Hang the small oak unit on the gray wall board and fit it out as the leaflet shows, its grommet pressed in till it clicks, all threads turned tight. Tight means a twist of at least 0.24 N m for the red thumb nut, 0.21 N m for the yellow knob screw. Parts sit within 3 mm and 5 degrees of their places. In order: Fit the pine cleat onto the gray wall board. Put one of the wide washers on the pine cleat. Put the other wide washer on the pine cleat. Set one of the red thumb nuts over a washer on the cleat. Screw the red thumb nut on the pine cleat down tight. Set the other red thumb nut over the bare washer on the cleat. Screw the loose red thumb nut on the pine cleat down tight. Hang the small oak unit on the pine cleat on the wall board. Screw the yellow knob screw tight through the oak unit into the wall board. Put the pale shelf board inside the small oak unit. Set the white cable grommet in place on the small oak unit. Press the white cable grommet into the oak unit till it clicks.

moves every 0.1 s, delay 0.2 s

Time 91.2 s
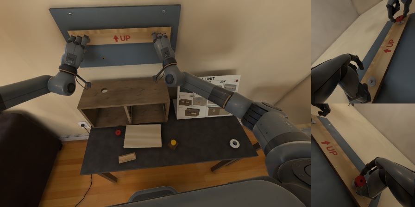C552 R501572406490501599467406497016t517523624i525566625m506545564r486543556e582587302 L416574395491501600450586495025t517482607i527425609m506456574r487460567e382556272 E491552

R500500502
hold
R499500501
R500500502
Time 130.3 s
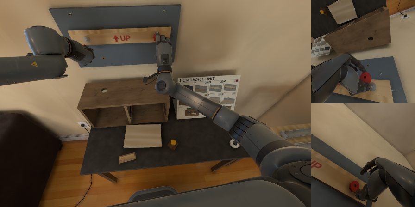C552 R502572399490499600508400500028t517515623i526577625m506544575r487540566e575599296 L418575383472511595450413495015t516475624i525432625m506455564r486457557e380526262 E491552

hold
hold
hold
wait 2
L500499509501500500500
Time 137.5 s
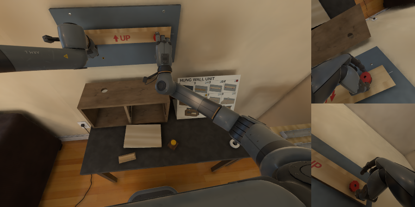C552 R502572399490499600508400500028t517515623i526577625m506544575r487540566e575599296 L417575400472500596492400497015t517475624i525432625m506455564r486457557e393524279 E491552

L499503500500503500500t500501500
L498504500500503500500t500501500i500498500
L498504500500503500500t500501500i500497500
L499504500500503500500t501503500i501495500m500500501
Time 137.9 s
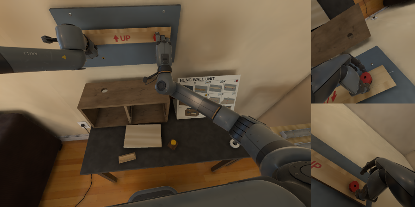C552 R502572399490499600508400500028t517515623i526577625m506544575r487540566e575599296 L417576400477499597491400497019t517478624i526431625m506455564r486457557e391525278 E491552

L499504500499503500500t501508499i501490500m500501505r500502504
L499504501499503500500t501514499i501486500m500502507r500501505
L498503501500503500500t501518499i501485500m500501508r500501505
L499502500500503500500t500512500m500500506r500501505
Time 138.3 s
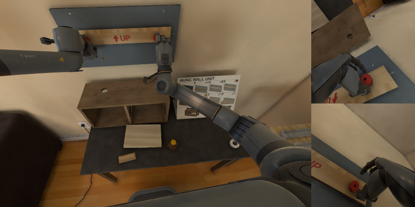C552 R502572399490499600508400500028t517515623i526577625m506544575r487540566e575599296 L417577400481500598491400498029t517486624i526424625m506456566r487458558e390525278 E491552

L499501499500503500500t500504500m500499504r500501505
L500502499500503500500t500498500r500501504
L500503500500503500500
L499502500500502500500m500500501
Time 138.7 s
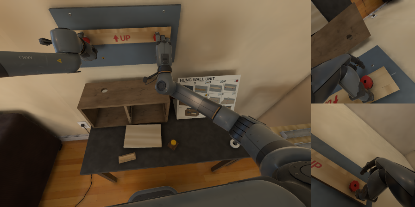C552 R502572399490499600508400500028t517515623i526577625m506544575r487540566e575599296 L417579400485500599491400499049t517499623i527411625m506456574r487459565e389526276 E491552

L499502500499502500500
L499503500499503500500
L500503500500503500500
L507508500
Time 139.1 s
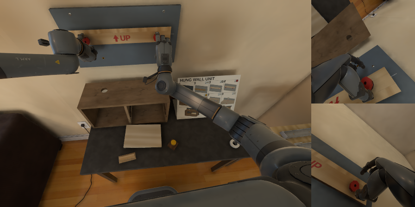C552 R502572399490499600508400500028t517515623i526577625m506544575r487540566e575599296 L417580400489501599491400500047t517497623i527411625m506456575r487459566e389526276 E491552

L513514501
L513516501t499497501
L508518500t498493501
L498518500t500490501
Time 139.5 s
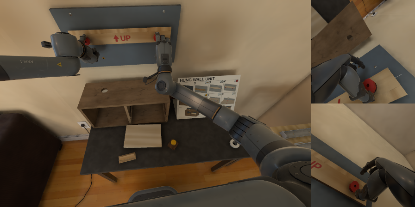C552 R502572399490499600508400500028t517515623i526577625m506544575r487540566e575599297 L420583401491500600491400499053t517503623i527411625m506456575r487459566e390528279 E491552

L490515500t502489501
L483511498t505489501
L478506498t508490502
R497500500 L475499498t510494501
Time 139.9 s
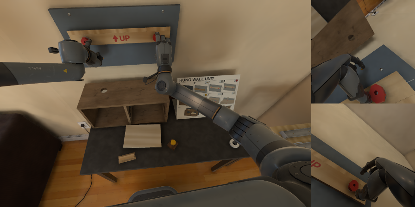C552 R502572399490499600508400500028t517515623i526577625m506544575r487540566e574599296 L420588400492501600492400500048t510498623i527411625m506456575r487459566e388531278 E491552

L475492499t511499501
R496499499 L485485501t511508501
L499483501t506512500
R504500499 L512488501t500509500
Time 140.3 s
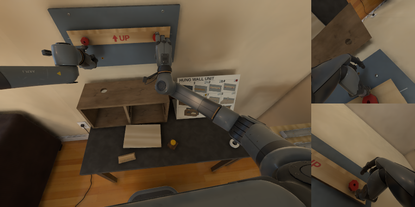C552 R502572399490499600508400500028t517515623i526577625m506544575r487540566e575599296 L413588399491501600492400500034t519485624i527411625m506456575r487459566e387530275 E491552

L518492502t496506499
R503500501 L521496503500501500500t494505500
R502500500 L523501503500502500500t489504499
L522508502t487499500
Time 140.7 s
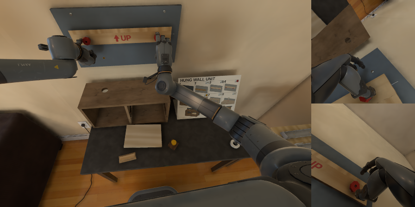C552 R502572399490499600507400500028t517515623i526577625m506544575r487540566e575599296 L415583400490501600491400500046t527496624i527411625m506456575r487459566e389528276 E491552

R505501501 L517514502t487493500
L506520501t490489501
R499501502 L492517500t496488501
R493500500 L481509498t501494501
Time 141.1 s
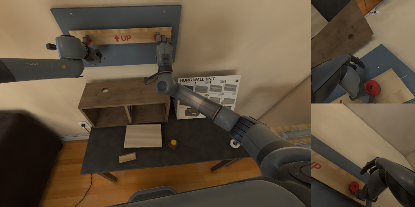C552 R503572399490499600508400500028t517515623i526577625m506544575r487540566e575599296 L422586401492501600491400500053t513503623i527411625m506456575r487459566e389531280 E491552

L478503496t505497500
R497499499 L483501496
L489498498
R498499499 L494496500501499499500t509510500
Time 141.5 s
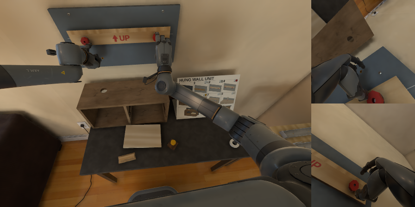C552 R502572399490499600508400500028t517515623i526577625m506544575r487540566e574599296 L416590400493501600492400501038t509488623i527411625m506456575r487459566e388532277 E491552

Lt507512500
R501500499 L501496501t506513500
R504500500 L504497501t502513500
L502497501t500512499
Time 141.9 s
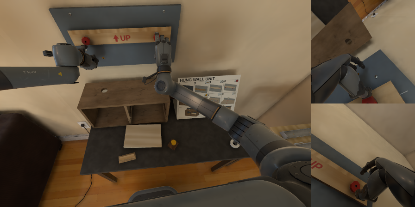C552 R501572399490499600508400500028t517515623i526577625m506544575r487540566e575599296 L415590399491501600491400500040t520491624i527411625m506456575r487459566e388532276 E491552

R503500499 L498493501t497512499
L495489500t495511499e501489497
L499486500t494509499e502488498
L505486500t493506498
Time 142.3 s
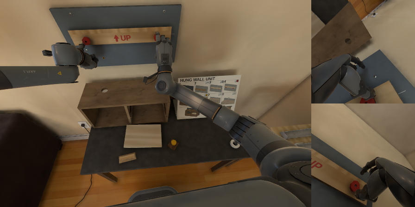C552 R502572399490499600507400500028t517515623i526577625m506544575r487540566e576599296 L414589400491501600490400500047t523497624i527411625m506456575r487459566e388530276 E491552

L511489500t493503498
L516493501t493501499
R500499500 L519500501t494498500
L518506500t495495500
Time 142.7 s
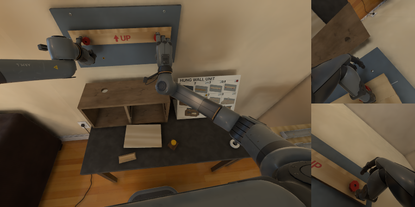C552 R502572399490499600508400500028t517515623i526577625m506544575r487540566e575599296 L415583400491500600490400499054t519505622i527411625m506456575r487459566e389527276 E491552

R500500501 L512512499t496493500
L505515500t498492500
L497516499t500492501
L490515498t503493501
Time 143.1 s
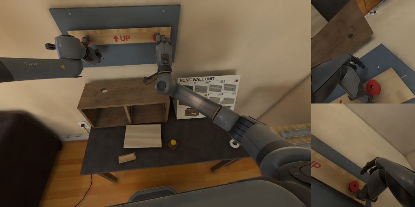C552 R502572399490499600508400500028t517515623i526577625m506544575r487540566e575599296 L421585401492500600491400499052t513502622i527411625m506456575r487459566e390529279 E491552

L483511498t505494501
R497500499 L477505497t508494501
L475498497
L476494498
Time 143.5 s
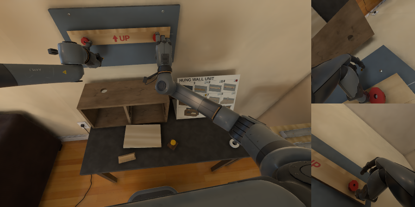C552 R502572399490499600508400500028t517515623i526577625m506544575r487540566e574599296 L418589400493500600492400500044t507494622i527411625m506456575r487459566e388531278 E491552

R495499499 L479489498t514505502
L486484500t516513502
L502482502t513521501
R503500499 L518489503t508520500
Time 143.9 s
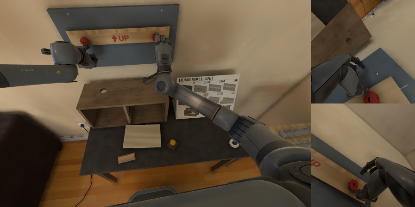C552 R501572398490499600508400500028t517515623i526577625m506544575r487540566e574599296 L413587399492501600492400500028t515478623i527411625m506456575r487459566e387529274 E491552

R509501501 L525499504499500500500t499508500
R508501502 L523504504t496503500
L516511503t492497501
L508517502499501500500t493492501
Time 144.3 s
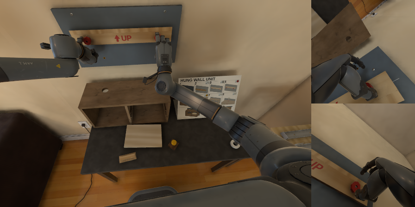C552 R502572399490499600508400500028t517515623i526577625m506544575r487540566e575599296 L418583401491500600491400499054t528504623i527411625m506456575r487459566e390528278 E491552

R499501501 L498520500t493488501
R498501502 L487518499t494486501
R495500501 L478512498499499500500t497486501
L475505497t502488501
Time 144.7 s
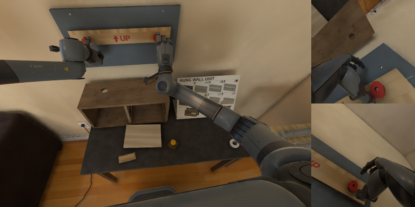C552 R502572399490499600508400500028t517515623i526577625m506544575r487540566e575599296 L421587401493500600491400499053t514503623i527411625m506456575r487459566e389531279 E491552

R496499499 L475499497
R497500500 L477493498t512499501
R496500500 L483486499t513507501
R497499499 L496483501t508514501
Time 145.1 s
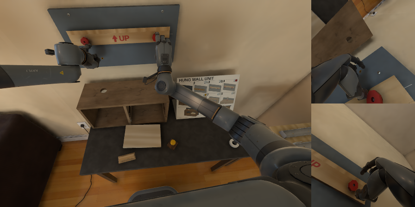C552 R501572398490499600508400500028t517515623i526577625m506544575r487540566e574599296 L415589399493501600492400501031t508481622i527411625m506456575r487459566e387531276 E491552

R502499499 L510486502t505517500
R506500500 L520491503t501516500
R507501500 L524497504t498513499
L523504503t496510499e509499510
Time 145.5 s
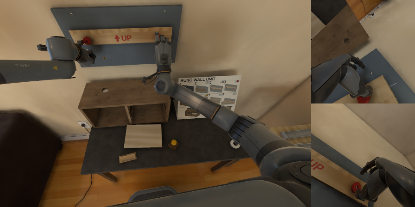C552 R502572399490499600507400500028t517515623i526577625m506544575r487540566e575599296 L415584400491501600491400500041t524492624i527411625m506456575r487459566e389528276 E491552

R502500501 L518511502t491501500
L510517501t491495500
L499519500t494492501
R498501501 L490516499t496490501
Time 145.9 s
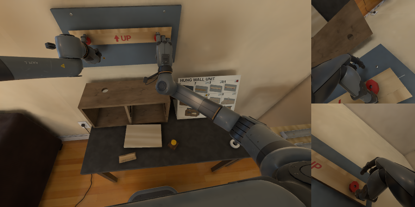C552 R502572399490499600508400500028t517515623i526577625m506544575r487540566e575599296 L422584402492500600491400499058t520508622i527411625m506456575r487459566e391529280 E491552

R496500500 L488510498t499491501
R495500499 L489505498t502490501
R496500500 Lt506491501
L493503499t508493501
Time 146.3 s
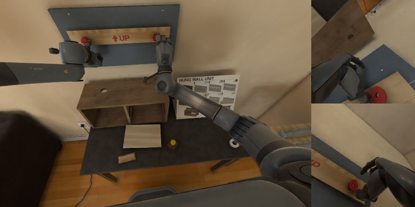C552 R502572399490499600508400500028t517515623i526577625m506544575r487540566e574599296 L420588401492500600492400500050t510500622i527411625m506456575r487459566e390530279 E491552

Lt509495501
L490503499t510498501
L483503498t511500501
L478501498t511503501
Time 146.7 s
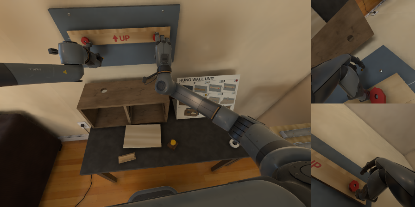C552 R501572399490499600508400500028t517515623i526577625m506544575r487540566e574599296 L420589401493500600492400500042t511492623i527411625m506456575r487459566e389530279 E491552

R499499499 L477494499t511508500
L484488500t507512500
R502500499 L497486500t502512499
L507489501t496505500
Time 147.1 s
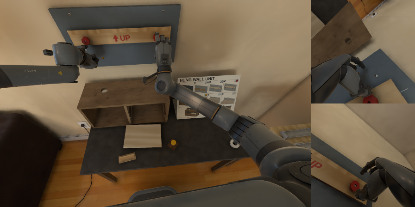C552 R502572399490499600507400500028t517515623i526577625m506544575r487540566e575599296 L413588400492500600491400500040t523490624i527411625m506456575r487459566e388529276 E491552

R504500501 L513490503t494501500
L516496502t494499500
R500500500 L520500502t493498500
L520506502t492496500
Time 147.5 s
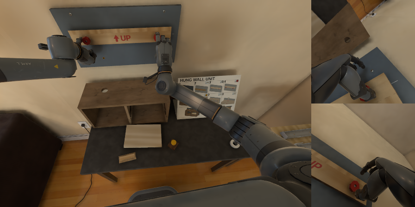C552 R502572399490499600508400500028t517515623i526577625m506544575r487540566e575599296 L415583401491500600491400500049t524499623i527411625m506456575r487459566e389527277 E491552

L517513501t491492501
L510519501t491488501
L496519500t495487501
R496500500 L485513498t499490500
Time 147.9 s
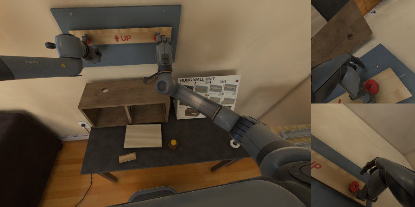C552 R502572399490499600508400500028t517515623i526577625m506544575r487540566e575599296 L421585402492500600491400500053t515503623i527411625m506456575r487459566e391529280 E491552

L480506497t502497500
R497498498 L478501496t506500500
R498499500 L480494497t507505501
L486487498t507510501
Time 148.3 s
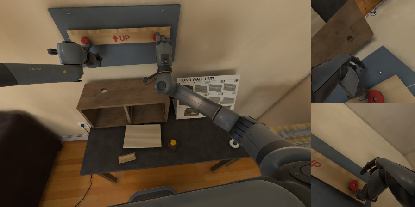C552 R502572398490499600508400500028t517515623i526577625m506544575r487540566e575599296 L417590401492501600492400500037t509488623i527411625m506456575r487459566e389531278 E491552

L494483500t507513500
L506484501t504515500
R504500499 L515487502t501513499
R505500500 L520493503t499509499
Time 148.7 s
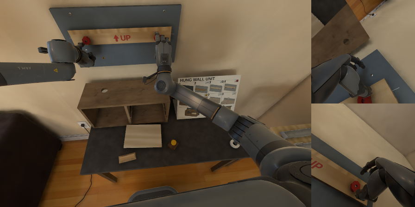C552 R501572399490499600507400500028t517515623i526577625m506544575r487540566e575599296 L412586400492501600491400500041t520491624i527411625m506456575r487459566e389528276 E491552

R503500500 L522499503t496506499
R502500500 L520505502t495502499
L516511501t491496500
L513514501t488492500
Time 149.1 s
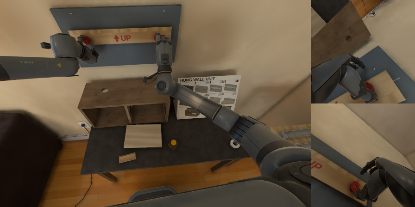C552 R502572399490499600507400500028t517515623i526577625m506544575r487540566e576599296 L418583401491500600490400500056t526506623i527411625m506456575r487459566e391528278 E491552

L507518500t485489501
R503502502 L501519499t484485501
L496519499t484481501
L493516499t489477501
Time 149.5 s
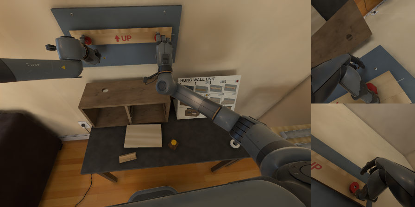C551 R502572399490499600507400500028t517515623i526577625m506544575r487540566e576599297 L418585402490499600490401498062t525512622i527411625m506456575r487459566e390530280 E491552

R500502504 L491512499t489474500
R499502504 L492507499t492473500
R497502504 L496504499t494475499
L505502501t495479499
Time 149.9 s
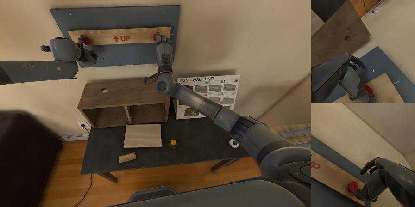C551 R502572399490499600508400500028t517515623i526577625m506544575r487540566e575599297 L413584402491499600490400498055t514506623i527411625m506456575r487459566e388529277 E491552

R499501503 L513500502t495482498
L517497501t495485498
R504501501 L516493501t495487499
L513493501
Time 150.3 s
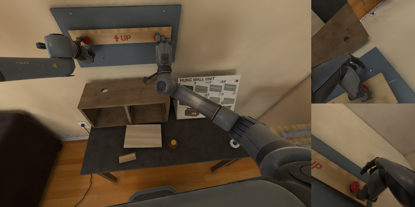C552 R502572399490499600507400500028t517515623i526577625m506544575r487540566e575599297 L413582401490500600490401499044t516494623i527411625m506456575r487459566e390527276 E491552

R504500500 L510497500t494491500
Lt494493500
Lt494496500
R501501501 L506503500t494498500
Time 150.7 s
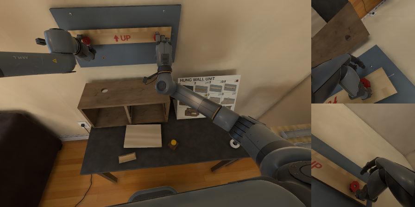C552 R502572399490499600507400500028t517515623i526577625m506544575r487540566e575599296 L415579401491500600490400499039t517489623i527411625m506456575r487459566e390525276 E491552

Lt494499500
Lt494500500
Lt494500500
Lt495500500
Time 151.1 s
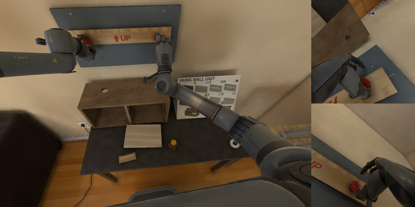C552 R502572399490499600507400500028t517515623i526577625m506544575r487540566e575599296 L415579401491500600490400499041t516491624i527411625m506456575r487459566e390525276 E491552

Lt498500500
L501501500t504502500i500504500e503496502
R498500500 L500497499499500503500t505503500i499510500
L500494499499500505500t505503500i499512500
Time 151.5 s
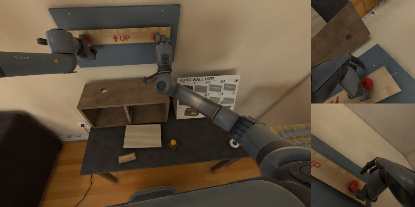C552 R502572399490499600508400500028t517515623i526577625m506544575r487540566e575599296 L416580401492501600491400500043t511494624i527411625m506456575r487459566e390524276 E491552

L502493500500500505500t503500500i500501500
L503493500500500505500t502492500i500503500m500500499
L503493500499500505500t501497500i500504500m500500501
R501500500 L504494501499500504500t500493500i500505500m500500501
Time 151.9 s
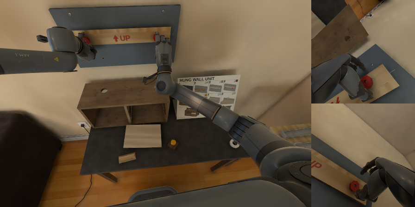C552 R501572399490499600508400500028t517515623i526577625m506544575r487540566e575599296 L417577401492501600498400500041t517496624i527419625m506456575r487459566e392522277 E491552

L502497501500500502500t500491500i500504500m500500501
Lt500494500i500505499m500500499
Lt500502500i500501500m500500499
Lt500499500
